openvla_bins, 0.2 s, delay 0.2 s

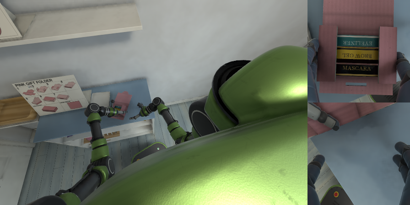R -155 80 912, -72 10 69, 42 -73 54, 118, tips 0 -68 145, 12 67 147, -12 66 147. L -295 61 892, 9 -3 100, 96 25 -8, 124, tips 0 69 146, 12 -71 147, -12 -73 147. Base. Camera 893, 0 -46 -89

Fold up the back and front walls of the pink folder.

122 134 130 146 114 114 239 128 128 128 128 128 128 128 128 128 128 128 128 128 128 128 221 128 128 128 128 128 128 128 128 128 128 128 128
